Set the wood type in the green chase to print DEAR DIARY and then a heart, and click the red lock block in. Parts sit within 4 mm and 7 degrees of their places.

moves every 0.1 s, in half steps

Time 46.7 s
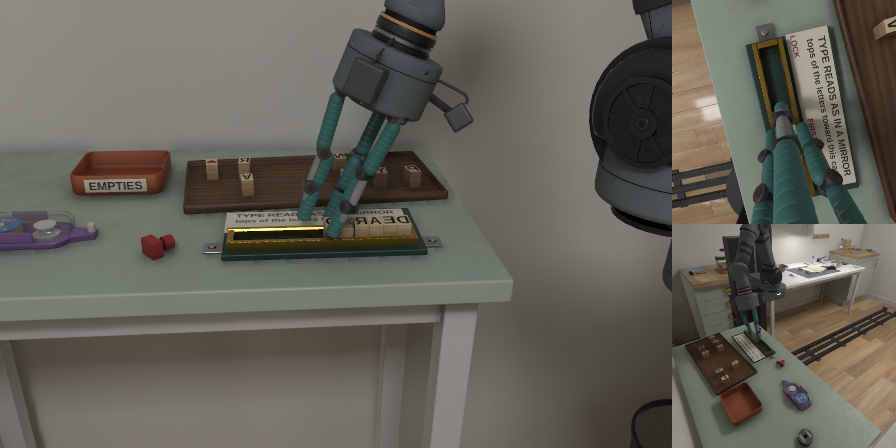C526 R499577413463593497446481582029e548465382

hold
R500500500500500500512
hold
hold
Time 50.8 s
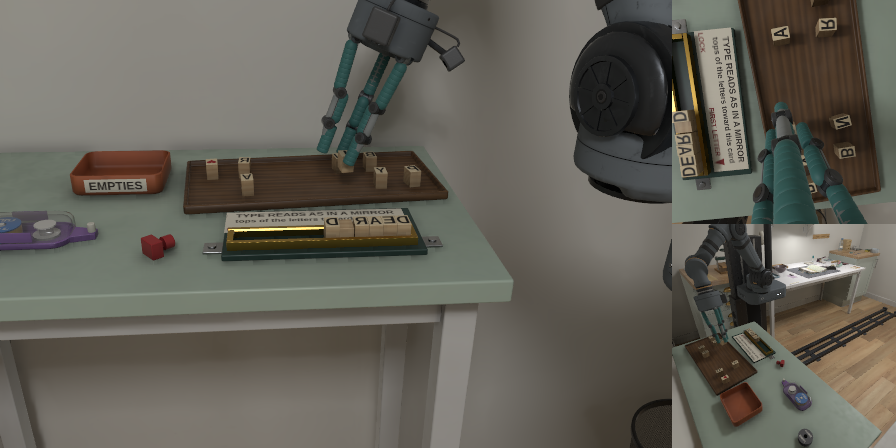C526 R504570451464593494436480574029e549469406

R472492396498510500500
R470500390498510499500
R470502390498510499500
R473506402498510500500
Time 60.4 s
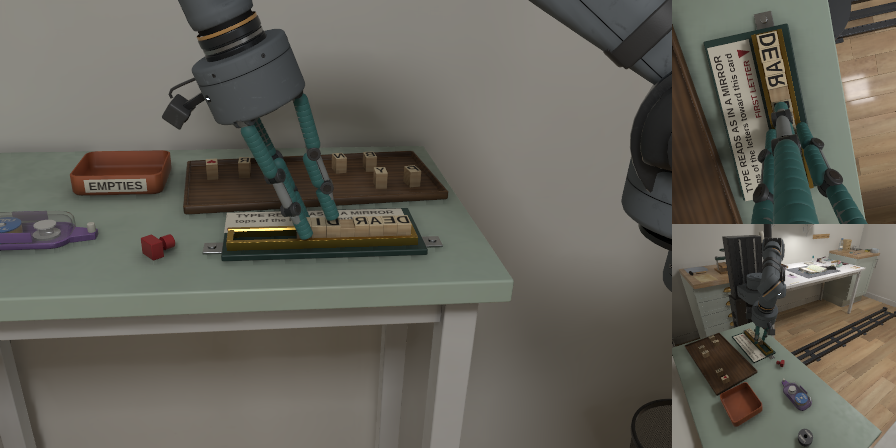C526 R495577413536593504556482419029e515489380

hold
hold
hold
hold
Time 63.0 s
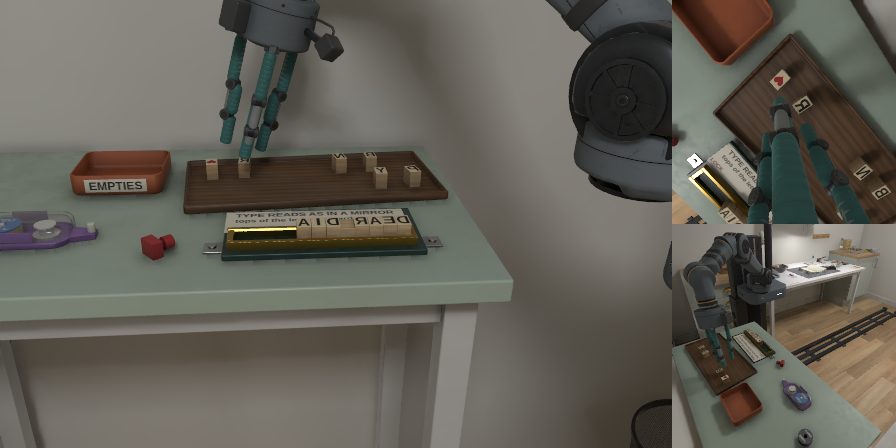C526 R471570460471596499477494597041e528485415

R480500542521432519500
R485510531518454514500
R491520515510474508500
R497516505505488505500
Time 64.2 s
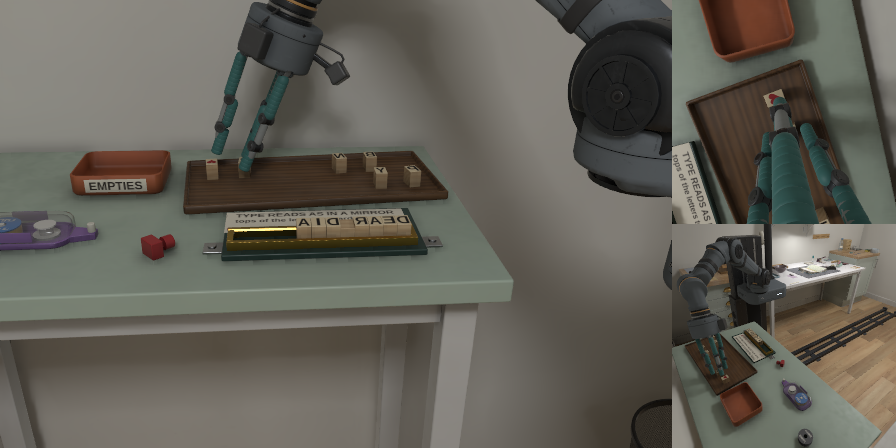C526 R468577465462593499449480584041e529489422

R500508500500502500485
hold
R500502500
R500502500
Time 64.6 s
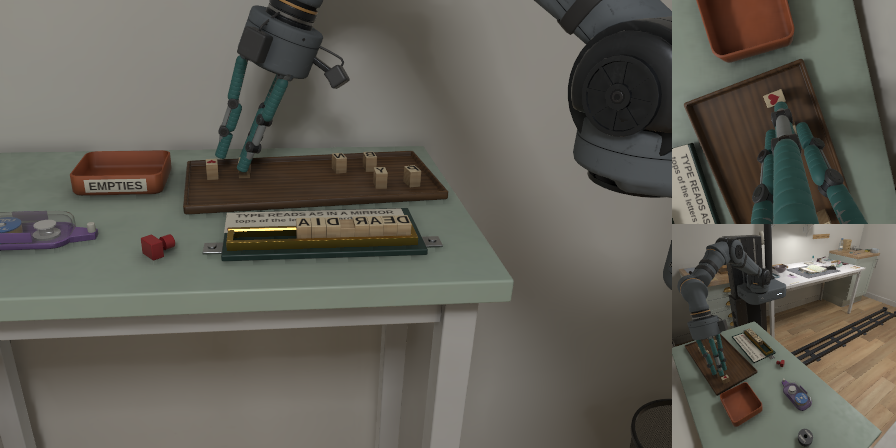C526 R468578465462593499450480584029e529489422

hold
hold
R500502500500500500496
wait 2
R500482500
R501462496
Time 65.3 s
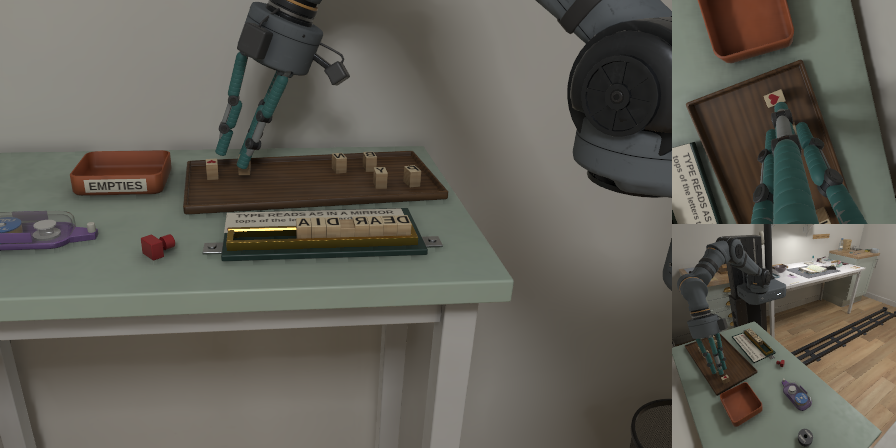C526 R468575465462593499450480584029e529488422

R509450471500498498500
R518454442
R526472415500498500500
R534490395
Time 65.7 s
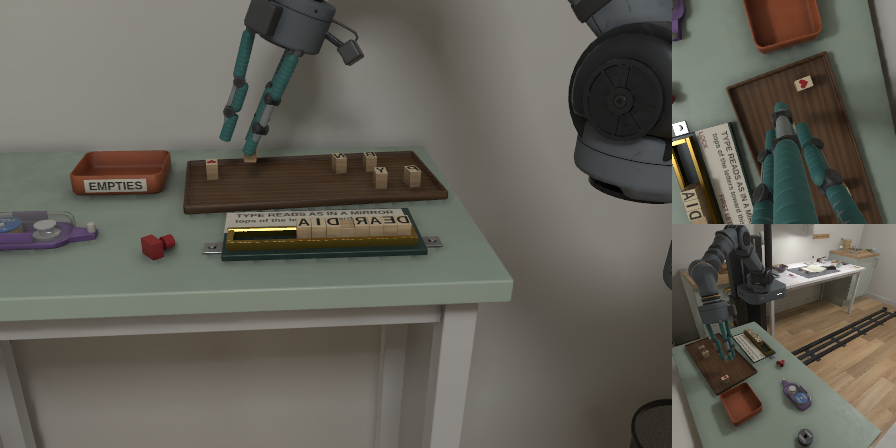C526 R473568451462592499449479584029e533478411

R536500388498498499500
R536500388497496497500
R536502390
R536502390500496498500e526472413
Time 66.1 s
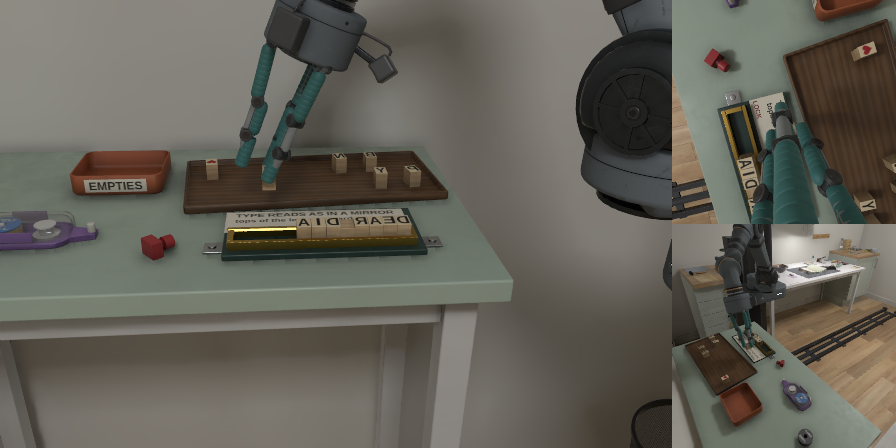C526 R481568427462592498448480583029e540468393

R533506401
R526514415
R517524451
R507530480
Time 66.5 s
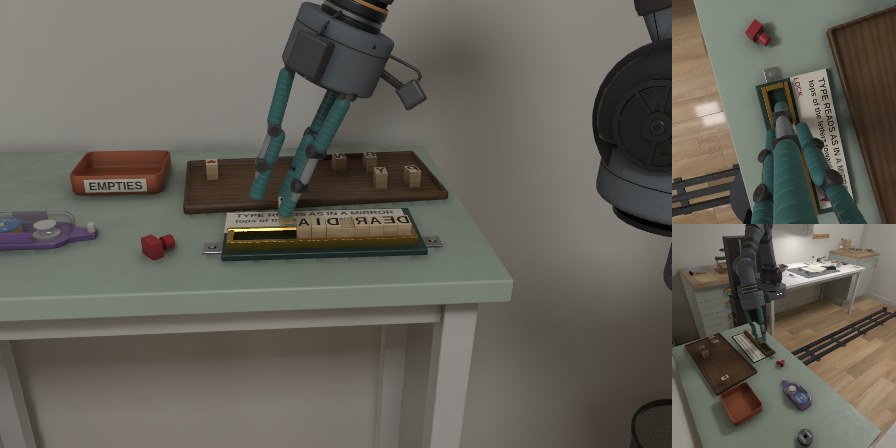C526 R486570413462593498447480582029e544465379

R501522496498498499500
R500508498
hold
hold
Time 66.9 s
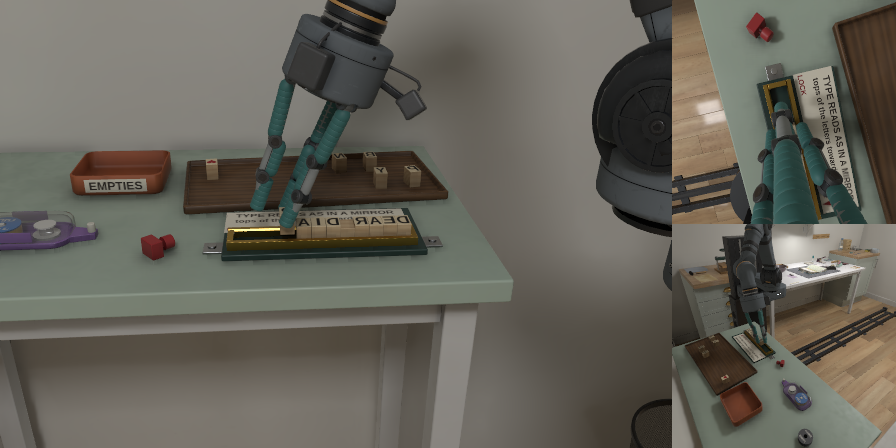C526 R486573412463593497446481582029e543466381

R500504502
R500510502500502500500
R502512501
R502512500
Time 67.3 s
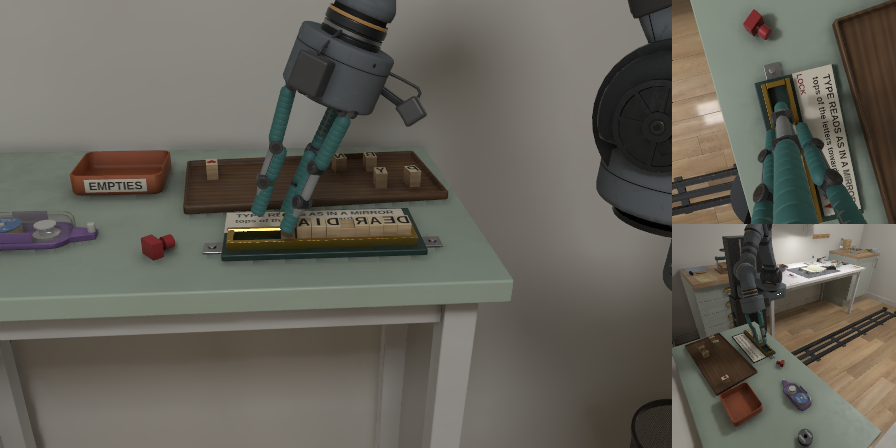C526 R486575412463593497447481583029e542466381

R502510500
R502508500
R502504500
hold
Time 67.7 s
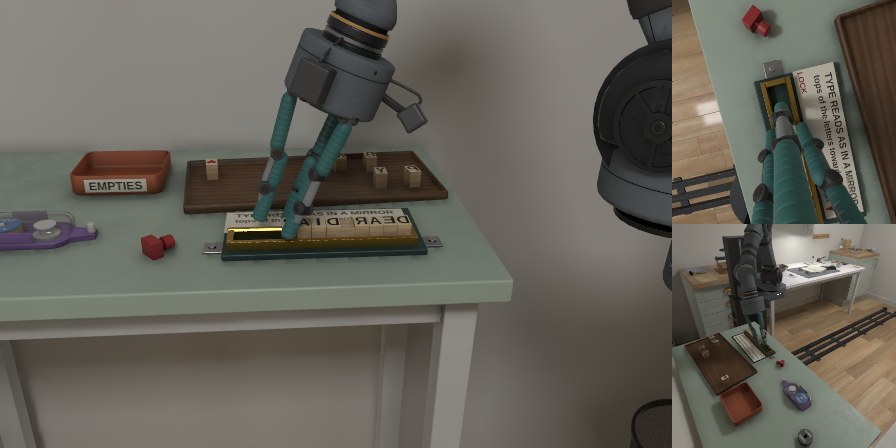C526 R487577412463593498447481583029e542467382

hold
R500500500498500500512
hold
hold
hold
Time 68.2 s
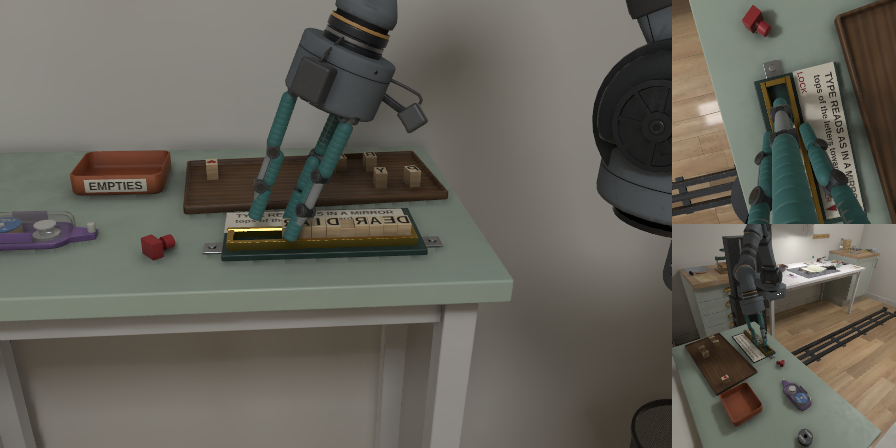C526 R487577412463593497447482583041e542467382

hold
hold
R500484502
R503468505
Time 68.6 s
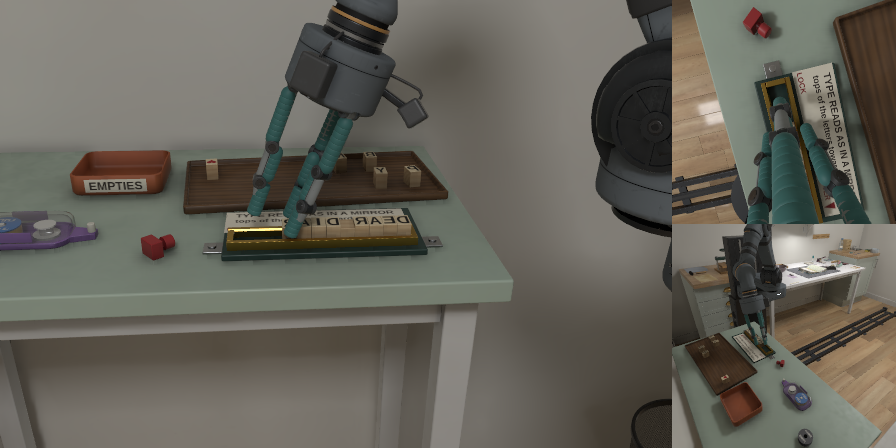C526 R487574412463593497447481583041e542467382

R519466526
R536474553
R547486575500500500500
R556498585
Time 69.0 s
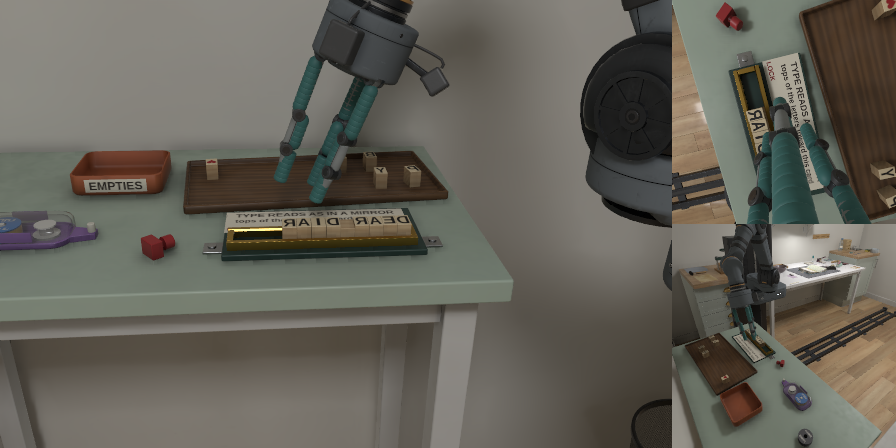C526 R494570422463593497447481583041e547465386

R559502588
R559502588502500500500
R559500588
R558500584
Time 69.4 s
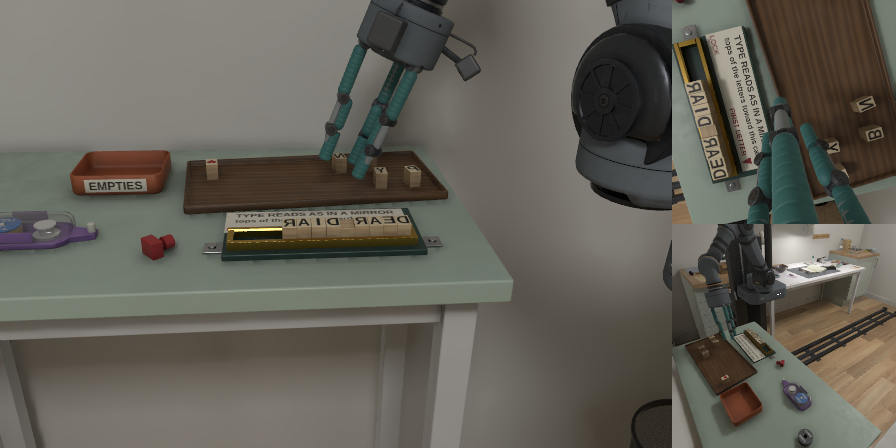C526 R508570444463593498447481582041e551467399

R552502578
R543506566
R527512541
R514518521
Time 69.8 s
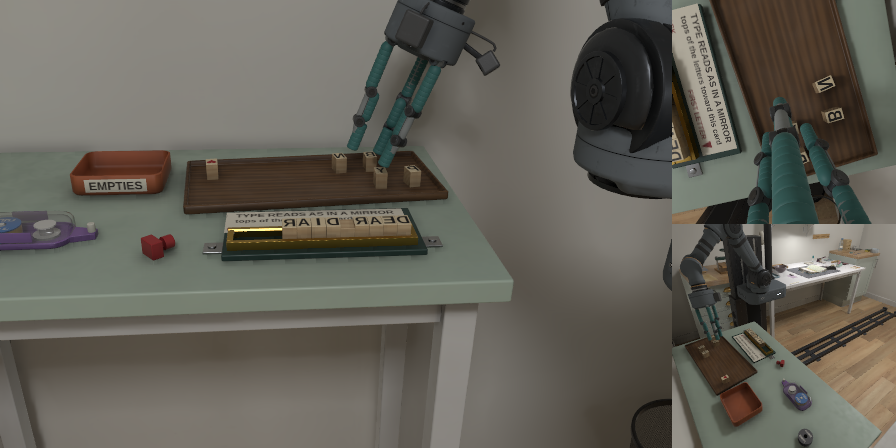C526 R516572456463593497447481582041e555469411

R504514507
R500506502502500501500
R500500500
hold
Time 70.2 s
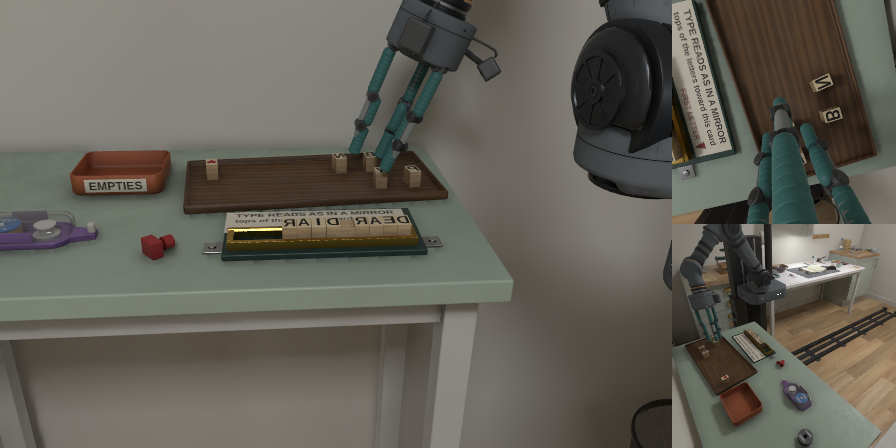C526 R516573457462593498447480582041e555470412

hold
R500508500500500498500
R500514498
R500518498
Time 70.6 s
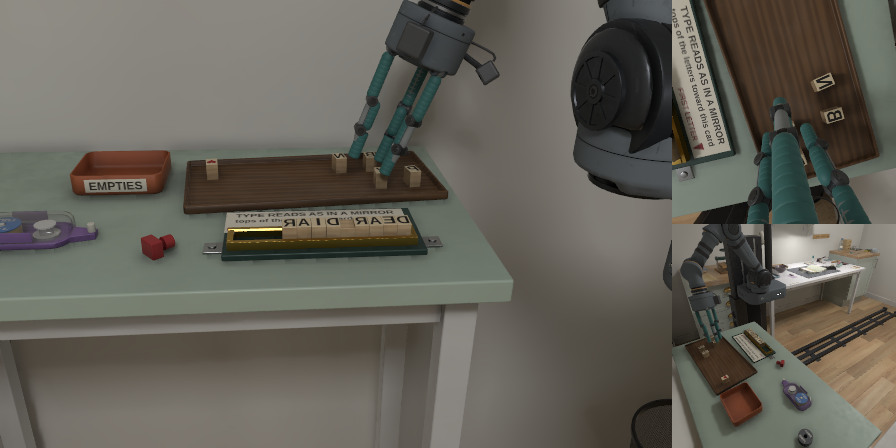C526 R516575457463593498446480582041e555470413

R500518500
R500512500
R500508500500502500485
hold
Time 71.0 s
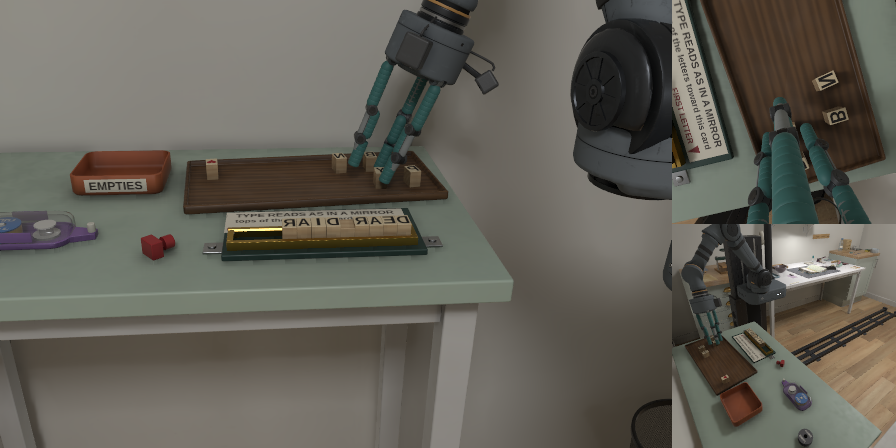C526 R516578457463593498447481583039e555472414

R500504500
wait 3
R500500500500500500496
hold
hold
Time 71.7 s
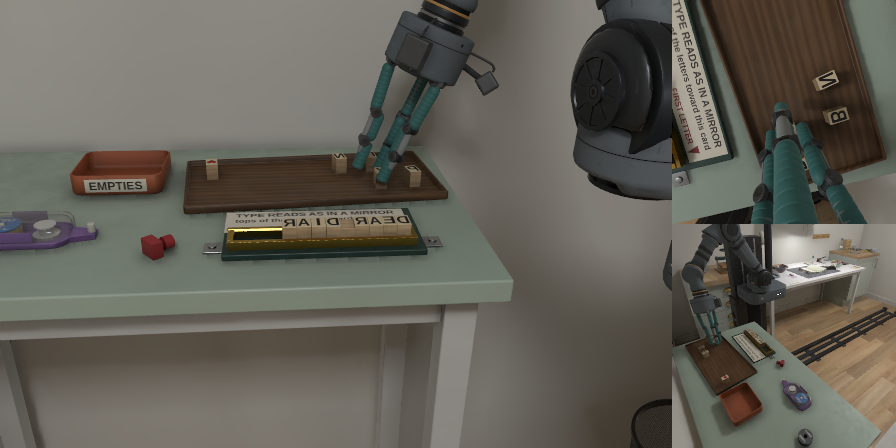C526 R516578457463593498447481583029e554472414

R500482500
R497462497
R482452476
R463454451
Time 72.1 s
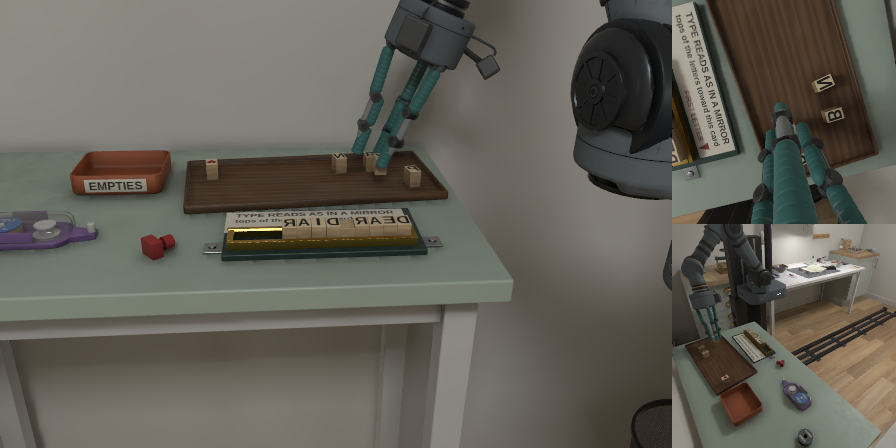C526 R516573456463593499448480583029e555469409

R443472428
R433492414
R428500409498498500500
R428500409
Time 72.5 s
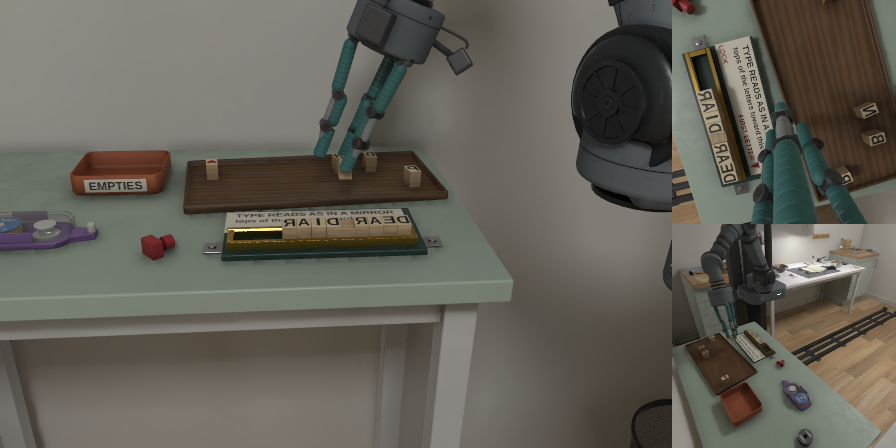C526 R503568440463593498447480583029e550466395

R430500408
R430500408
R436506417
R448514431500498500500
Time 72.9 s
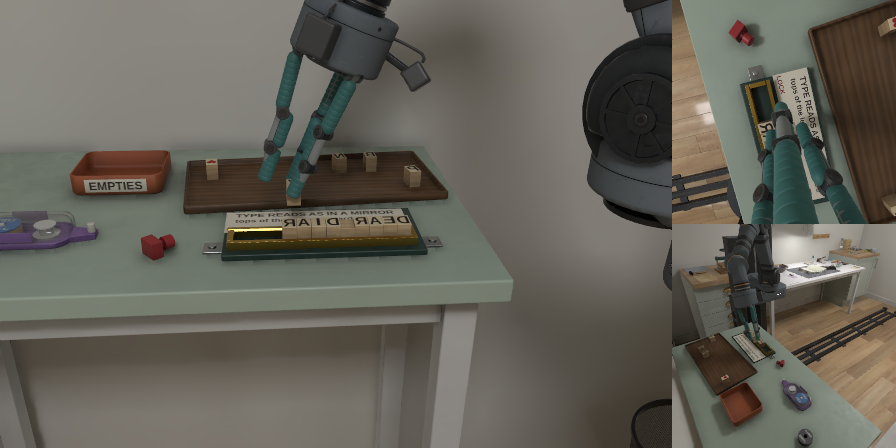C526 R486568417463593498447481582029e544465383

R467524459
R485528483
R497518497
hold
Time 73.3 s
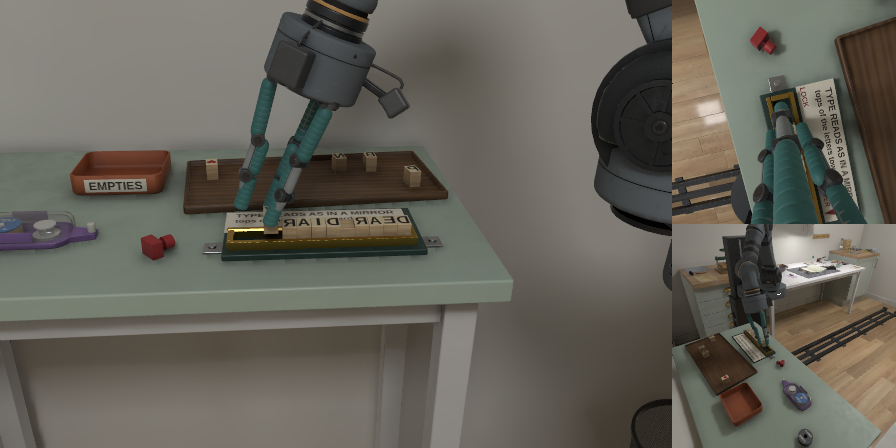C526 R482573412463593497446481582029e541467381

hold
R502504501
R502510501498500500500
R502514501
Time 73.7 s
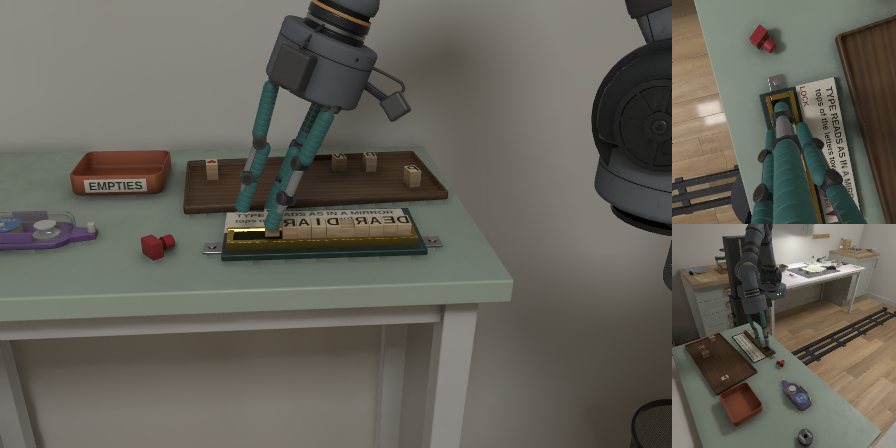C526 R482574411463593497446481582029e540467382

R502514501
R504512501
R504508499
hold
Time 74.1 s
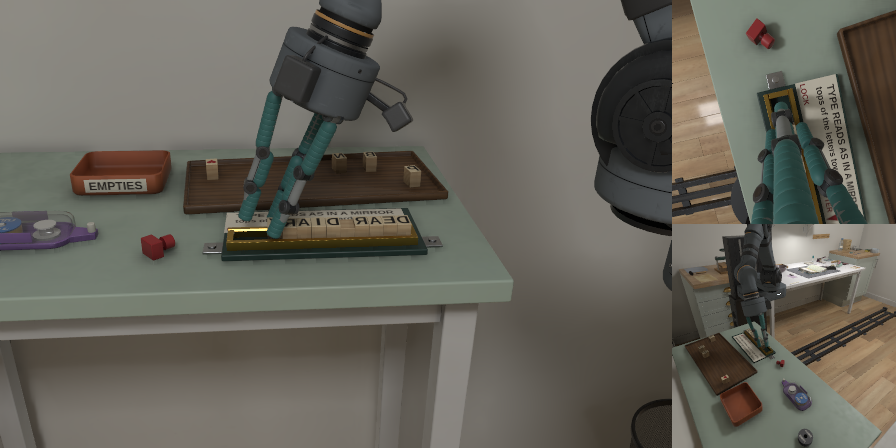C526 R483577412463593496446481582029e540468383

hold
R500500500
hold
R500500500500500500512
hold
